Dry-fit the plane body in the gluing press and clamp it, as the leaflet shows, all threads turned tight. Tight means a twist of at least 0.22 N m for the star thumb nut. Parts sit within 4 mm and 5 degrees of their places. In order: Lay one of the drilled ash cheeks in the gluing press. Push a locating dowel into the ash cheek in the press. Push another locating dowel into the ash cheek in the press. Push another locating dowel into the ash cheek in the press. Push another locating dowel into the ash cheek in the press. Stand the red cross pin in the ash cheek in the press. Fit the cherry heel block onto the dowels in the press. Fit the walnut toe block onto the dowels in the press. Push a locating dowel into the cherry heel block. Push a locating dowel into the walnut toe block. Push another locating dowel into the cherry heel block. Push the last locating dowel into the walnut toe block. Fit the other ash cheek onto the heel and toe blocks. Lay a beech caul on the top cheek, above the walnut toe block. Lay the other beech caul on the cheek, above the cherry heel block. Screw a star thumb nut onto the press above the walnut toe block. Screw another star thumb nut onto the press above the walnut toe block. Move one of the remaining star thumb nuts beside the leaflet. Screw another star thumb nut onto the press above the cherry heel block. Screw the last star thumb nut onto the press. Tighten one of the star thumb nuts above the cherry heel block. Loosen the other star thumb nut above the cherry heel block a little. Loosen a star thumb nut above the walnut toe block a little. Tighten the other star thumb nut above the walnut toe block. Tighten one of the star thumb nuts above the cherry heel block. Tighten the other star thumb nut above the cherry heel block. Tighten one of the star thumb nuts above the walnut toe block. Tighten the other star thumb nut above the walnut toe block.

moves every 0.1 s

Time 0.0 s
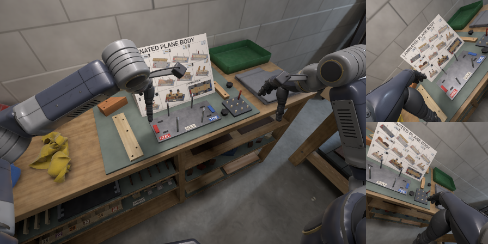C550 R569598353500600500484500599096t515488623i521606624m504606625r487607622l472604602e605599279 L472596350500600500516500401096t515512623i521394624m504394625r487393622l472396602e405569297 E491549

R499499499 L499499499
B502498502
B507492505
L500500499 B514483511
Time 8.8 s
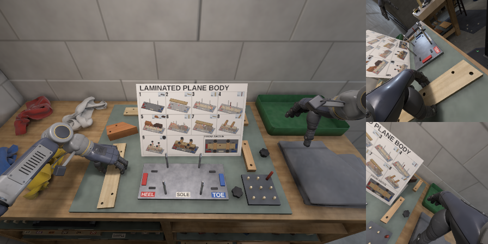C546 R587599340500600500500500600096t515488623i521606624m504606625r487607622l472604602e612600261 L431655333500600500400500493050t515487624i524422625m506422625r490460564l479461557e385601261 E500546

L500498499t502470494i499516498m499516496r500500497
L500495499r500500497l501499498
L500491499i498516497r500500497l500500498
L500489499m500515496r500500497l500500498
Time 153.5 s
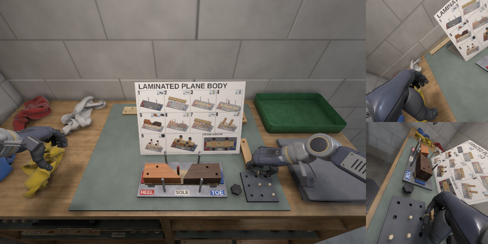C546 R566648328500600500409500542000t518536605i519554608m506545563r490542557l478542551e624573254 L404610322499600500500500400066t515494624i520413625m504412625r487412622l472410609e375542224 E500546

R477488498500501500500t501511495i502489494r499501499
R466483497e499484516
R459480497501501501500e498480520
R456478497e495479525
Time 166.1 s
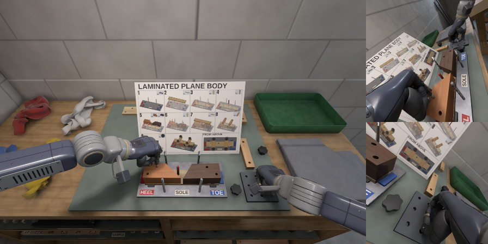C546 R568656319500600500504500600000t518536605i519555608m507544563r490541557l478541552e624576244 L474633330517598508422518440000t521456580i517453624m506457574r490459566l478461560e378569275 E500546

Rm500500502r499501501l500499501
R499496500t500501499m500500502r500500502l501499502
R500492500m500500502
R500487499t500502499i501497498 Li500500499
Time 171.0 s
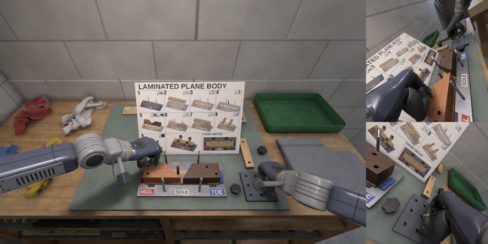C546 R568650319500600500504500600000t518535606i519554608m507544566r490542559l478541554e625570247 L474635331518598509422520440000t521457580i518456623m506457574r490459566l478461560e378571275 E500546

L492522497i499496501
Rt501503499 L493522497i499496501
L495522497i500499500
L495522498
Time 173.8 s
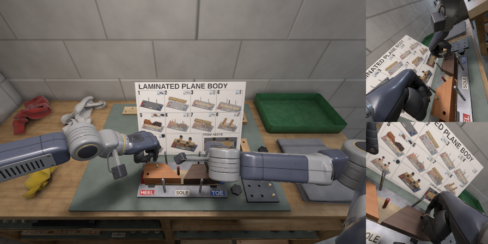C546 R521636329502600502509498600000t518536606i519554608m507544563r490543556l478542551e596584297 L474626329515599506422516440000t521456580i517452625m506457574r490459566l478461560e378563274 E500546

hold
hold
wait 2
R501500499500501500500
hold
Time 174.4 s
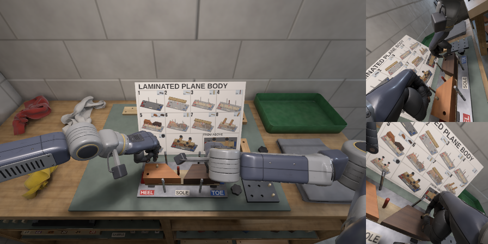C546 R521636329502600502510498599000t518536606i519554608m507544563r490543556l478542551e596584297 L474626329515599507422516440000t521456580i517452625m506457574r490459566l478461560e378563274 E500546

hold
R501500499
R501502499500500499500
R500503499
R500504499
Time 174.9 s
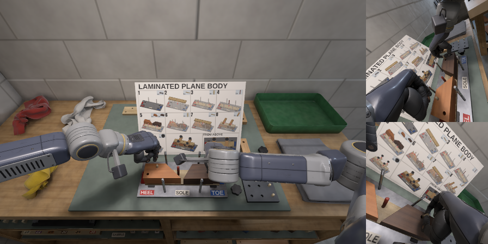C546 R521637329503600502510498599000t518536606i519554608m507544563r490543556l478542551e596584297 L474626329515599507422516440000t521456580i517452625m506457574r490459566l478461560e378563274 E500546

R500504499
R500503499
R500502499
hold
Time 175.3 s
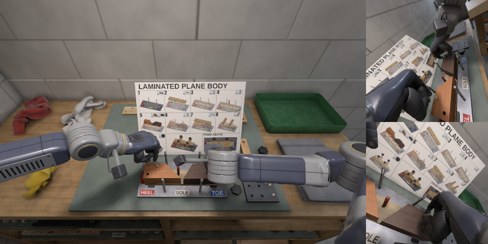C546 R521638329503600502510498599000t518536606i519554608m507544563r490543556l478542551e595585297 L474626329515599506422516440000t521456580i517452625m506457574r490459566l478461560e378563274 E500546

hold
hold
R501501499
R501503499
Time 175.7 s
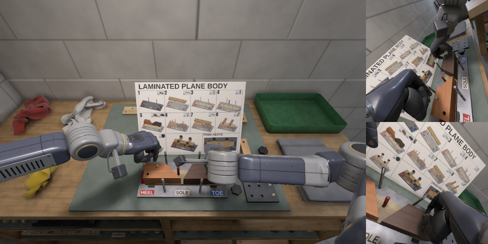C546 R521639329503600502510498599000t518536606i519554608m507544563r490543556l478542551e596585297 L474626329515599507422516440000t521456580i517452625m506457574r490459566l478461560e378563274 E500546

R501504499
R500505499t501506498i501493497r499501499
Rt501507497i501493496
Rt502508497i502492496
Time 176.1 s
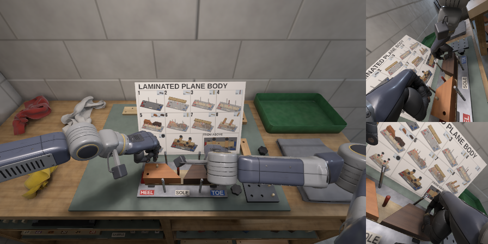C546 R521640329503600502510498599000t518536606i519554608m507544563r490543556l478542551e595586297 L474626329515599507422516440000t521456580i517452625m506457574r490459566l478461560e378563274 E500546

Rt502509496i502491495
Rt502510495i502490494
R500500499t501511495i500489494
hold
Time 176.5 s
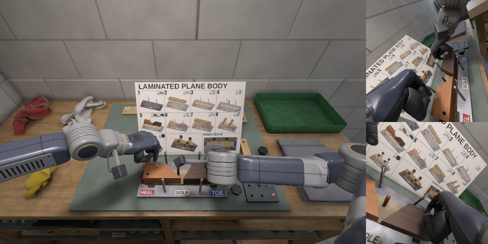C546 R521640329503600502510498599000t517536606i519554608m507544563r489543556l478542551e595586297 L474626329515599506422516440000t521456580i517452625m506457574r490459566l478461560e378563274 E500546

Rm500501499
hold
R500500499
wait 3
Rt502510495
Rt501505498i500495497
Rt500499500i500500501
Rt500498500i500502500
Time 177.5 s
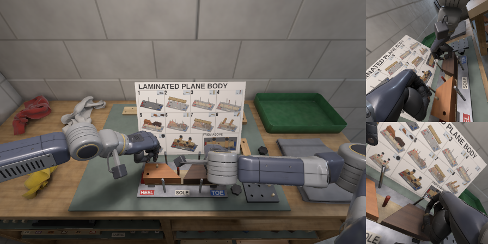C546 R521639329503600502510498599000t518535606i520554609m507545562r489543556l478542551e596586297 L474626329515599507422516440000t521456580i517452625m506457574r490459566l478461560e378563274 E500546

Rt500497500i500503500
Rt500496500i500504499
R501499499t500492501i499510500m500499503r500498502l500499502
Rt500495500m500499506r500499504
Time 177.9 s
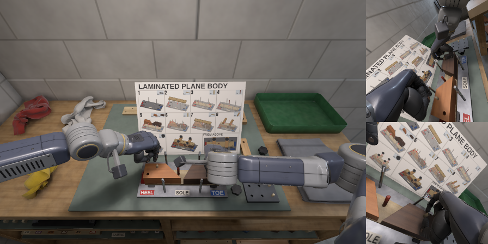C546 R521640329503600502510498599010t518528607i520562608m507545564r490542557l478541552e596586297 L474626329515599506422516440000t521456580i517452625m506457574r490459566l478461560e378563274 E500546

Rt500498500i498506500r500498507l501498506
Rm500500506l501499503
Rm500500506r500500503
R501495499m500499505r500500502l500500502 L507500499
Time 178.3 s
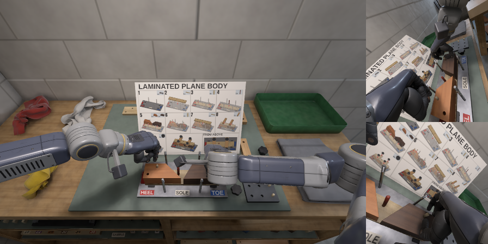C546 R521639329503600502510498599012t518528607i518566608m507544572r490541563l478540556e596586297 L474626329515599507422516440000t521456580i517452625m506457574r490459566l478461560e378563274 E500546

R502489499500499500500r500500502 L517500499
R508486498500497500500 L530499499
R518486497500493500500r500500502l501500502 L541499499
R529486496500489501500e537480470 L550500499
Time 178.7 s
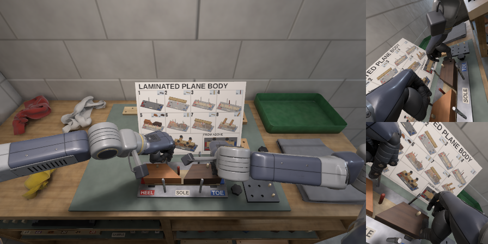C546 R526634328503600502503498600012t518528606i518566608m507543574r490541566l478540559e601582293 L489626329515599506422516440000t521456580i517452624m506457574r490459566l478461560e385568284 E500546

R538485494499485501500r500499501e546473455 L554500499
R545486492499483501500l500499501e547469440 L553500499500499500500
R548487490499482501500e543465429 L549499498
R549494487499483501500e531468426 L541499498501500499500
